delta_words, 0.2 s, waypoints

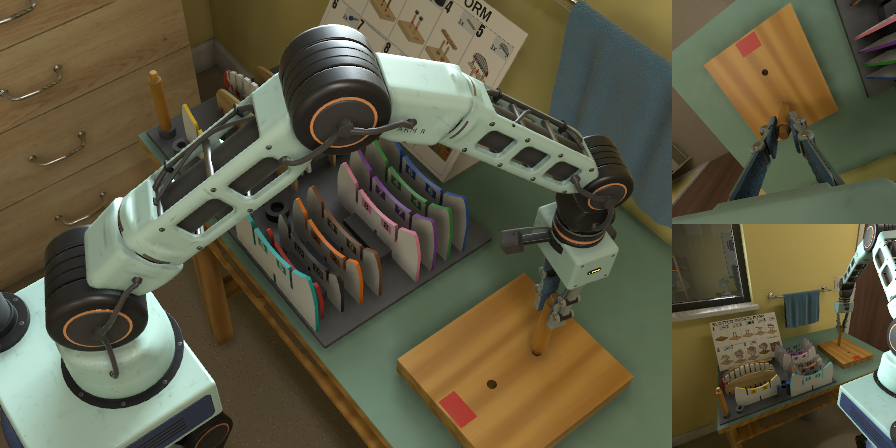R 284 1031 637, 0 100 -1, -37 1 93, 20. Base. Camera 1195, -1 80 61, 100 1 0

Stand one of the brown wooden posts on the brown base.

R down 10 away 1 tipaway 0 close 20
